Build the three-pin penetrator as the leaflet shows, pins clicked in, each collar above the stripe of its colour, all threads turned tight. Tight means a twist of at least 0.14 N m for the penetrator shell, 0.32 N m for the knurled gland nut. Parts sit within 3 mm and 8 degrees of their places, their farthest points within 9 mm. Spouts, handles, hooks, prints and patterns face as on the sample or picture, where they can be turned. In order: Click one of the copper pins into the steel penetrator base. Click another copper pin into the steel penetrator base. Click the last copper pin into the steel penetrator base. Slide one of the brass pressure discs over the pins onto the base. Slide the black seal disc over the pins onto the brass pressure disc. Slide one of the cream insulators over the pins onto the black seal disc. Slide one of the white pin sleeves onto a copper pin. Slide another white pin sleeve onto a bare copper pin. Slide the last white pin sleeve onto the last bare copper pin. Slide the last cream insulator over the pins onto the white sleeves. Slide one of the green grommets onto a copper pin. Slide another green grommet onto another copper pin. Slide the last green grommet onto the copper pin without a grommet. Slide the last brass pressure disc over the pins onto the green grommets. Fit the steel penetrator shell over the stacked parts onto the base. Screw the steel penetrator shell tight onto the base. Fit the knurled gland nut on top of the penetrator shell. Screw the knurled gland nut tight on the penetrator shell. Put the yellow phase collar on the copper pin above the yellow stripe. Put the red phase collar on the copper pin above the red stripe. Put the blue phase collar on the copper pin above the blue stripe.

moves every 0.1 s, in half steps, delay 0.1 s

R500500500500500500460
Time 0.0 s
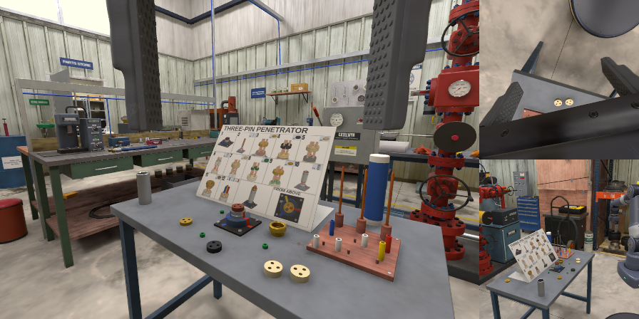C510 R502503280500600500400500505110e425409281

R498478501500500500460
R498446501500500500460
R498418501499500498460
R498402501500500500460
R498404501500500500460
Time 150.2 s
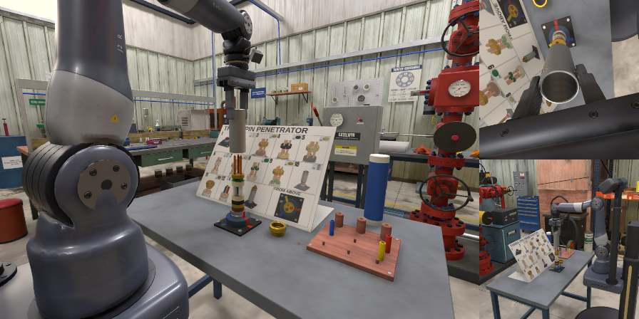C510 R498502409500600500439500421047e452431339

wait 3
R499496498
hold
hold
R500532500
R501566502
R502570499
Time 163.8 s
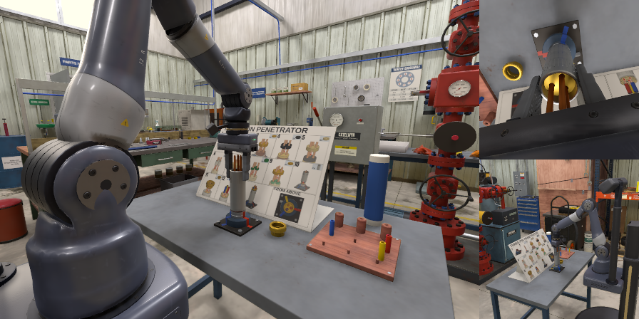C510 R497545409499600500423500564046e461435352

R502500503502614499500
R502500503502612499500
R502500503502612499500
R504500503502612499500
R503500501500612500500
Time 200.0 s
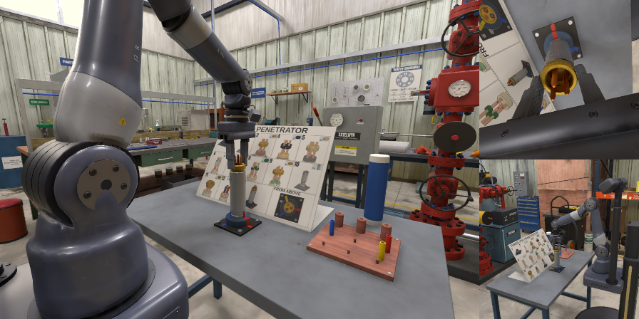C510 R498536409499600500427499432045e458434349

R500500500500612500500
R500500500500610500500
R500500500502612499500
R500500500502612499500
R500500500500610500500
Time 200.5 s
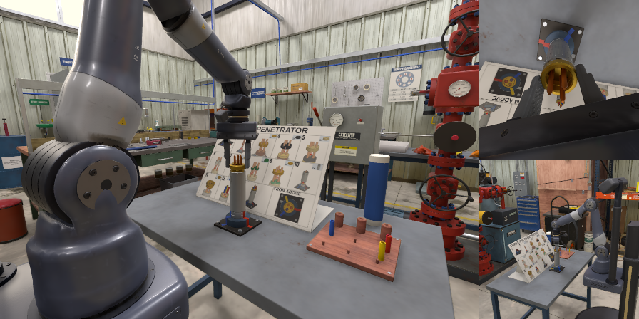C510 R498536409500600500404500529045e458434349

R500500500500610500500
R500500500500610500500
R502500499500610500500
R502500499500610500500
R500500500500612500500
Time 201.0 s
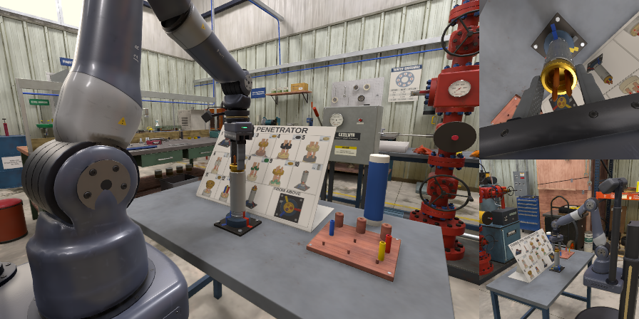C510 R498536409500600500476500597045e458434349

R500500500502612499500
R500500500502612499500
R502500499502612499500
R502500499502612499500
R502500499502612499500
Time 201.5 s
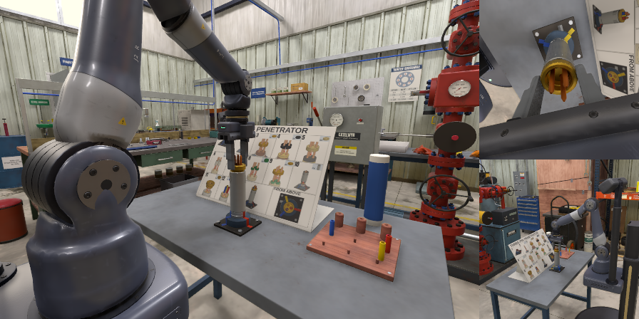C510 R498537409500600500572500569045e458434349

R502500499502612499500
R502500499502610499500
R500500500500602500500
R500498500500566500500
hold
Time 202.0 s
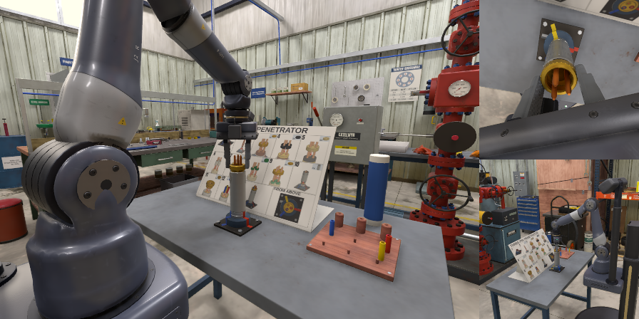C510 R498537409500600500597500474045e458434349

hold
hold
R502498499500500500511
hold
R499500498
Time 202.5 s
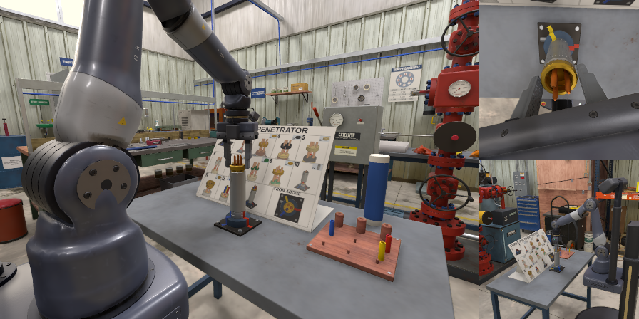C510 R498537409500600500594500465053e458434349

hold
R499500498500476500500
R501498497500432500500
R501498497500400500500
R502500499500390500500
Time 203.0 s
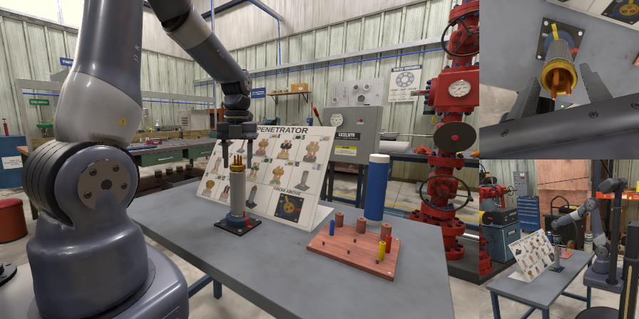C510 R498537409500600500599500488056e458434349

R500500500500390500500
R499500498500390500500
R499498498500388500500
R500498500500388500500
R500500500500388500500
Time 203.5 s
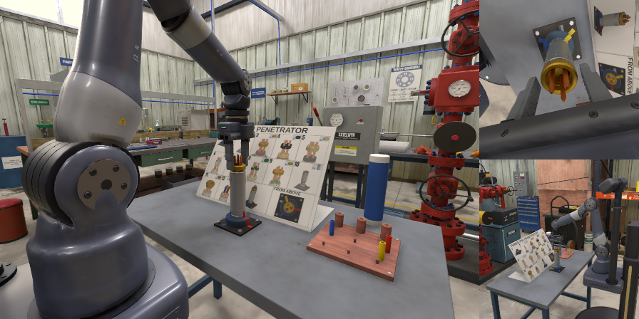C510 R498537409500600500552500585056e458434349

R501500497500390500500
R501500497500390500500
R499500498500388500500
R500500500500388500500
R500498500500390500500
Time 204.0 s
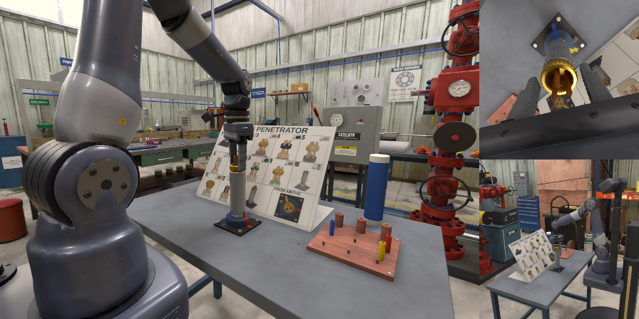C510 R498537409500600500453500588056e458434349

R501498497500388500500
R501500497500390500500
R499500498500390500500
R500500500499390498500
R500498500499390498500
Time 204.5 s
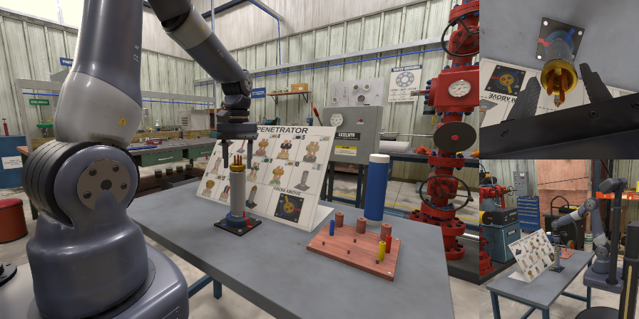C510 R498537409499600500400499503056e458434349

R501498497500390500500
R501500497500390500500
R499500498500390500500
R500500500500390500500
R502498499500388500500
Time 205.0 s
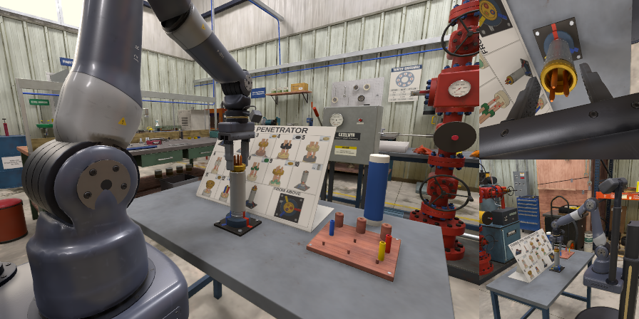C510 R498537409500600500447500415056e458434349

R502498499499390498500
R499498498499388498500
R499500498500388500500
R501500497500390500500
R502500499500414500500
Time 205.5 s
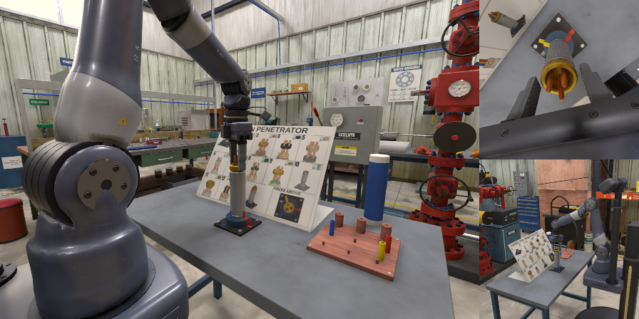C510 R498537409500600500547500412056e458434349

R500498500500458500500
hold
hold
R501500497500502500482
hold
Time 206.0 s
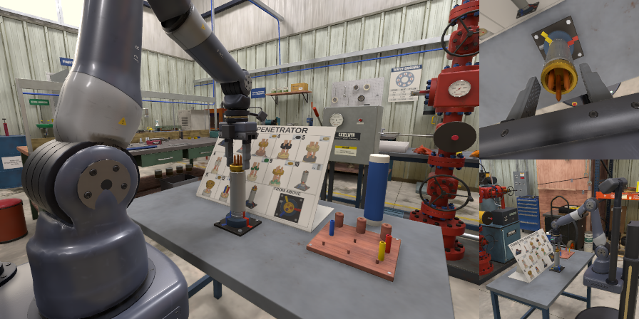C510 R498537409500600500570500429056e458434349

hold
hold
hold
hold
R499498498500522500493
R499500498500564500504
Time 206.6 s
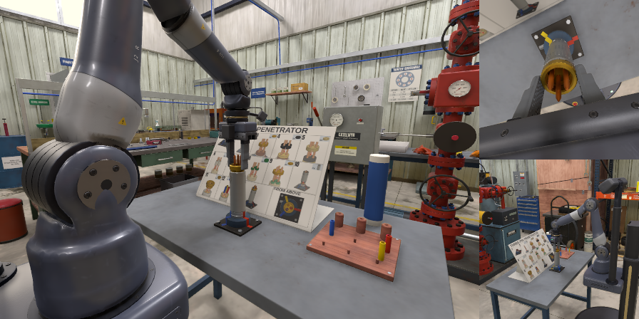C510 R498537409500600500570500428045e458434349

R499500498500594500500
R499500498500604500500
R499500498500606500500
R500500500500604500500
R500500500500606500500
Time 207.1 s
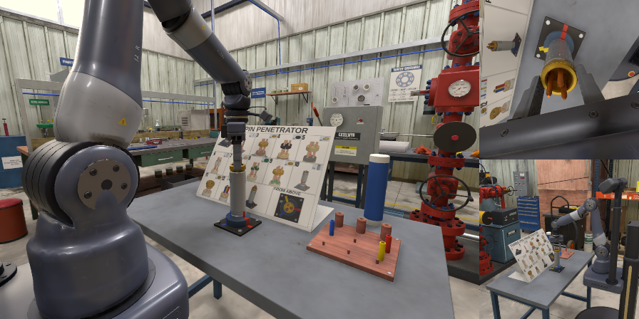C510 R498537409500600499487499401045e458434349

R500498500502606499500
R500498500502604499500
R500498500502604499500
R500498500502606499500
R500498500502604499500
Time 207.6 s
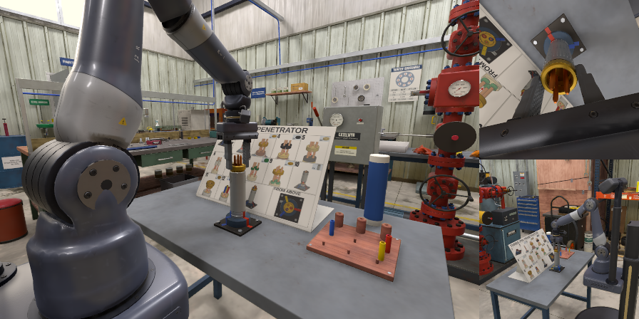C510 R498537409499600499410499457045e458434349

R500498500502604499500
R500498500502604499500
R500498500502604499500
R500498500502604499500
R500498500502604499500
